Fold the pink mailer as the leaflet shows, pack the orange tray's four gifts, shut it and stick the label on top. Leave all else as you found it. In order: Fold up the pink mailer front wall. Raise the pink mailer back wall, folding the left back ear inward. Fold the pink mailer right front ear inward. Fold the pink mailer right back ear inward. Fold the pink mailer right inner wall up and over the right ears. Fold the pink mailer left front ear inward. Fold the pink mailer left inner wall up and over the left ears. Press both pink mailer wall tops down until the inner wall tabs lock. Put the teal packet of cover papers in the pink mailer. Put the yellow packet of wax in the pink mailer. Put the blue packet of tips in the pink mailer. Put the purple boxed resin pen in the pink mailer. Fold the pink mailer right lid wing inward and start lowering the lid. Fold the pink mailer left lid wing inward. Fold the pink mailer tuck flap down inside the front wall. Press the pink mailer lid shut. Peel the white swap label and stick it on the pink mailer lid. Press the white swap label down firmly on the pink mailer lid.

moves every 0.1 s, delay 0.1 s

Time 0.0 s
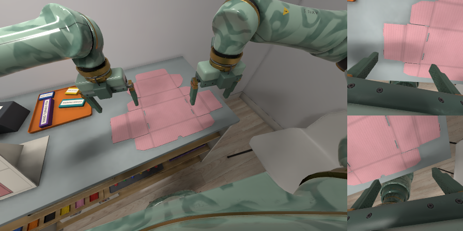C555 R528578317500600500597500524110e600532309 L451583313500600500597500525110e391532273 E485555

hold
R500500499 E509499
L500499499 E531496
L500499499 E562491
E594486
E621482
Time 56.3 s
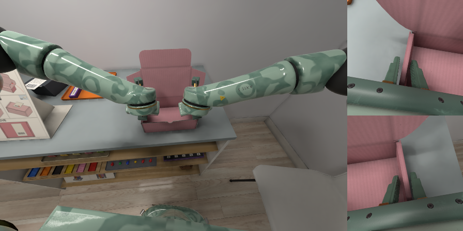C551 R521603337513582556597478509024e580528296 L465602334477582552597522509024e413523306 E506552

R510471487499506503500 L493463482495498496497
R519480484498511505500 L484466476491497492500
R527488483498514508503 L477468472487496489493
R530492483498516509500 L474470471486496488500
R532492483497517509506 L474470471485496488493
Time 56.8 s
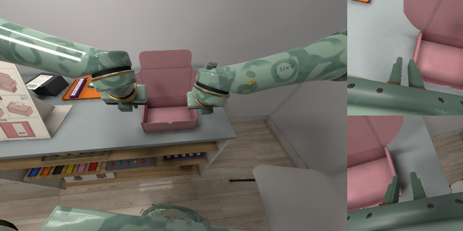C551 R531588327515585551599488492024e593520289 L457580321486591539599510511014e392513291 E506552

R531492483497516509500 L473469470485496488500
R531493483497516509510 L475471472486496489495
R531493483496516509500 L485483482491498493500
R531493483496516509503 L496495494496499497500
R531493483497516509500
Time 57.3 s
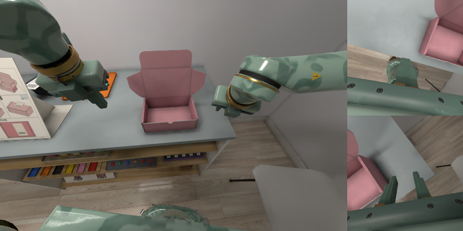C551 R546584319514589543593503464034e608521279 L446567309502598519599495516000e377516276 E506552

R531492483497516509504
R530493482497517508500
R530494483497517508503
R530495483496517507500
R529495483496517506504
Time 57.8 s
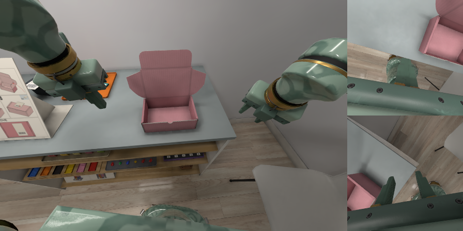C551 R564579308509594533574516434044e626526258 L446567309502598517598495517000e377516276 E506552

R528495483496517506500
R528496483496517505504
R528497483496517505500
R528497483496518505504
R528496482496518505500
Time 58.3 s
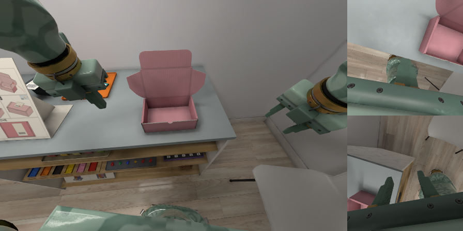C551 R580577299508597523546517413056e634530240 L446567309502598517598495517000e377516276 E506552

R528496482496517505504
R528496482495517504500
R529497481495518504504
R530497479496518504500
R531497477496518503503
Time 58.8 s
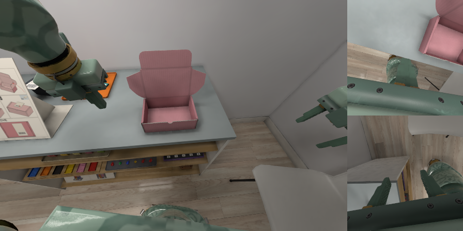C551 R594575290505599514516513402064e636535227 L446567309502598517598495517000e377516276 E506552

R532497475496518503500
R532497473496518503500
R533498471496518502500
R534498470496518501500
R535498470495519501500
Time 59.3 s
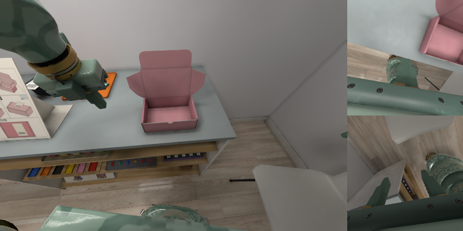C551 R614573274501600505478505403067e635544205 L446567309502598517598495517000e377516276 E506552

R532498472495517501500e492497472
R520498483497510500500e495493482
R507499494
hold
R500500501500500500500
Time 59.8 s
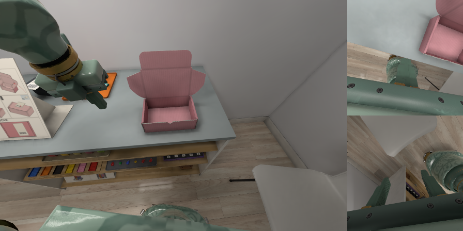C551 R625573265500600500459500409067e633543197 L446567309502598517598495517000e377516276 E506552

hold
hold
hold
B501504503
B503510509
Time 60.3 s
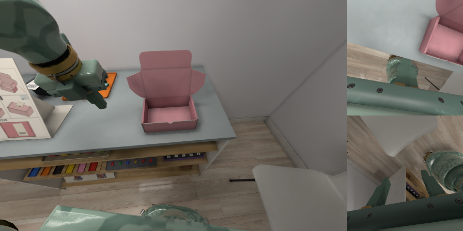C551 R625573265500600500459500409067e633543197 L446567309502598517598495517000e377516276 E506552

B505518515
B507526521
B508533527
B510539533
B511544537
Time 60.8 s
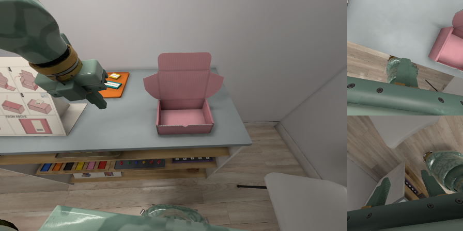C551 R625573265500600500459500409067e632543197 L446567309502598517598495517000e376516276 E506552

B512550541
B513555546
B514559550
B515563552
B516566554
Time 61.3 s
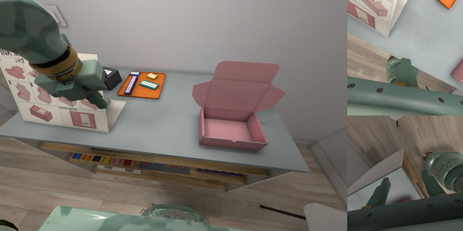C551 R625573265500600500459500409067e629543201 L446567309502598517598495517000e372516275 E506552

R499499499 B516568556
B515568557
B515568557
B516568556
B516566555
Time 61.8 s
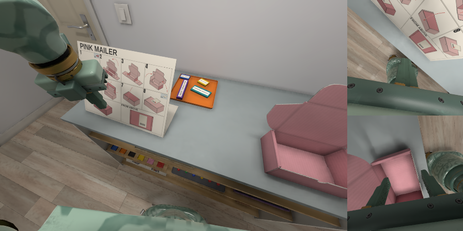C551 R625573265500600500459500409067e629543201 L446567309502598517598495517000e372516275 E506552

B515564553
B514560550
B513556547
B512551543
B512546539
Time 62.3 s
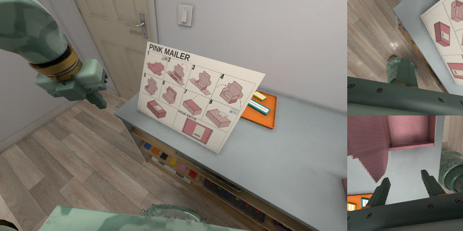C551 R625573265500600500459500409067e633543197 L446567309502598517598495517000e377516276 E506552

B510540534
L501499499 B509535528
B507528522
B505520517
B504512511
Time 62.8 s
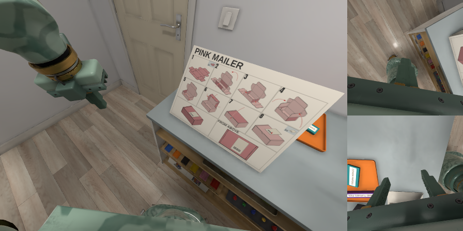C551 R625573265500600500459500409067e632543198 L446567309502598517598495517000e376517276 E506552

B502505505
hold
hold
hold
hold
